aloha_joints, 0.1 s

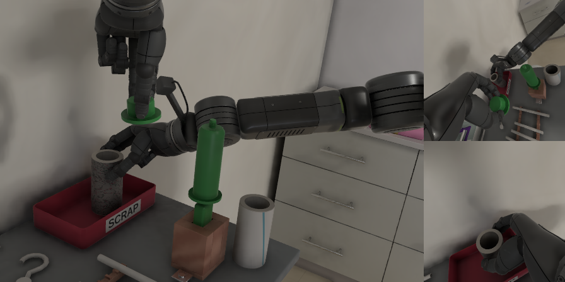R joints 70 -2 -74 44 12 -41 123, 738 73 793, 43 61 -67, 82 -58 1, 55, tips 16 10 124, 24 79 126, 6 80 125, -10 43 56, -22 42 51. L joints 142 44 -141 95 -44 39 156, 543 213 998, 0 0 -100, -68 73 0, 27, tips 15 -25 124, 24 -67 125, 6 -68 125, -10 -43 56, -22 -42 50. Torso joints 226. Base. Camera 163 641 1188, 50 -78 -38, -82 -57 10
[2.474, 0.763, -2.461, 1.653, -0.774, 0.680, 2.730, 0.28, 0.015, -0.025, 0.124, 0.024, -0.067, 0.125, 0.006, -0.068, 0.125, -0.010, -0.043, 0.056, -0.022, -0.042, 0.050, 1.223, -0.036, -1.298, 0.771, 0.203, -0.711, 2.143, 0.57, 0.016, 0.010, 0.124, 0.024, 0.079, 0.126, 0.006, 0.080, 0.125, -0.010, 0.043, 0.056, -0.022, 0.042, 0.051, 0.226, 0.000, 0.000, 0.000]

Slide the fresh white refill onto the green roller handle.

[2.475, 0.762, -2.461, 1.654, -0.774, 0.680, 2.730, 0.13, 0.016, -0.036, 0.122, 0.022, -0.061, 0.124, 0.006, -0.063, 0.123, -0.010, -0.044, 0.055, -0.021, -0.041, 0.051, 1.223, -0.036, -1.298, 0.771, 0.203, -0.711, 2.143, 0.75, 0.015, 0.002, 0.124, 0.024, 0.091, 0.126, 0.006, 0.091, 0.125, -0.010, 0.042, 0.060, -0.022, 0.041, 0.054, 0.226, 0.000, 0.000, 0.000]
